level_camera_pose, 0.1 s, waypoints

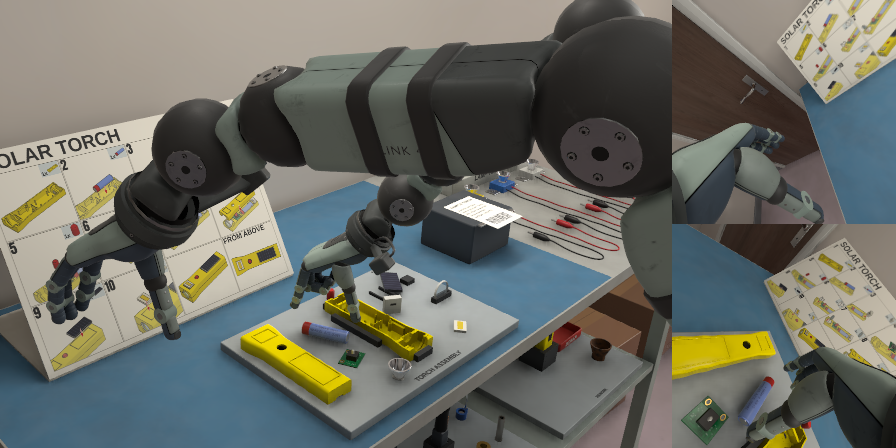R 1 539 877, -1 100 0, -94 -1 33, 53, tips 13 -6 105, 12 83 106, 6 37 62, -9 34 55. L -176 360 562, 0 100 0, 93 0 -38, 81, tips 13 10 103, 18 -89 104, 3 -89 105, -11 -90 102. Base. Camera 602, 1 43 90, 100 -3 0
R500635469499600500406499533053t500500500i500500500m500500500r500500500 L456590390500600500593500462081t500500500i500500500m500500500r500500500 B500500500

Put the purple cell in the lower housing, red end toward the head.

R500635469499600500406499534054i500502500r500500501 L456590391500600500593500462081
